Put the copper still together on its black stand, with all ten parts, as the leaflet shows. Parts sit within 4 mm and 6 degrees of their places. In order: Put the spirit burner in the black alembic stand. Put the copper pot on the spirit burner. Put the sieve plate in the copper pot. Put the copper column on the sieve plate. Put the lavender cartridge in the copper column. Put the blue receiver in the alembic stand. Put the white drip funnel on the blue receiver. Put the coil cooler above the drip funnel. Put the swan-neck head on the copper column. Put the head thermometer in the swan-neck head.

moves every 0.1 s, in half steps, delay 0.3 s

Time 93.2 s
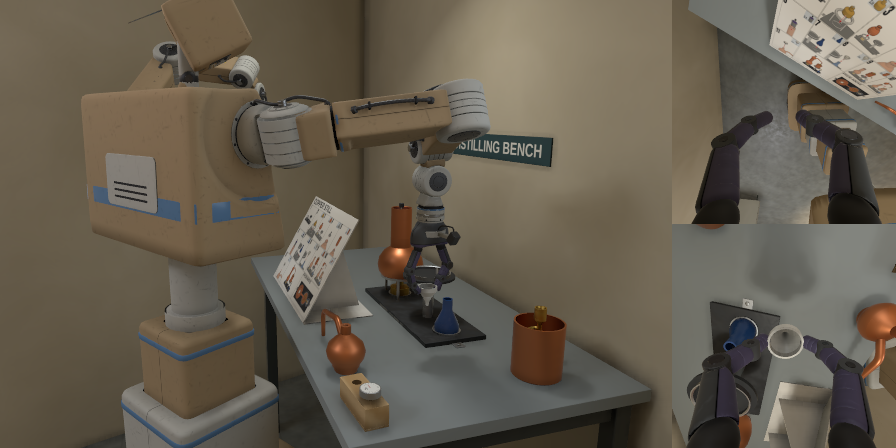C512 R550592526500600500411500453035t500475646i500527646e552497478 L437543637500600500576500435026t500522646i500479647e384463622

hold
R500498500
hold
hold
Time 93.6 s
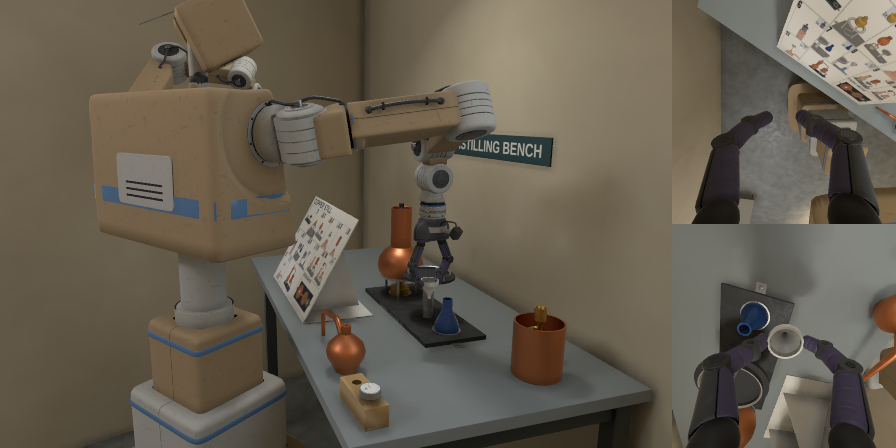C512 R552591533500600500413500450035t500475646i500527646e556497485 L435542640500600500578500438026t500522646i500479647e382463624

hold
hold
hold
hold
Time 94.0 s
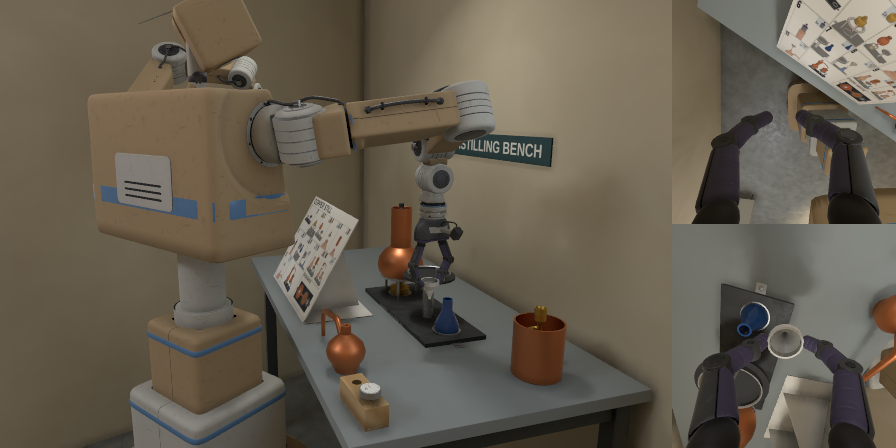C512 R553592533500600500413500450035t500475646i500527646e556498486 L435543640500600500578500438026t500522646i500479647e383463624

R509496505
R521492515
R539486529
R552480541
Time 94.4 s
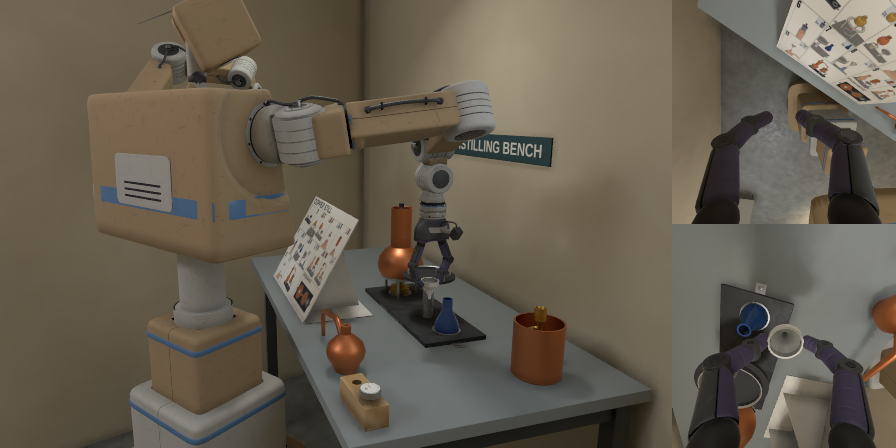C512 R553592533500600500413500450035t500475646i500527646e556498485 L435543640500600500578500437026t500522646i500479647e383463624

R549478543
R537484537
R520498523
R508514509
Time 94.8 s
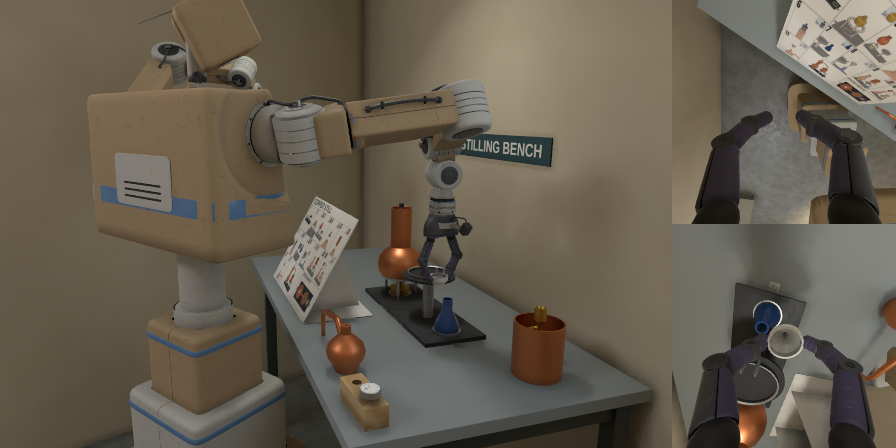C512 R560590539499600500413499450035t500475646i500527646e555497490 L435543640500600500578500437026t500522646i500479647e383463624

R500518500
R499516497
R498508499
R498504499
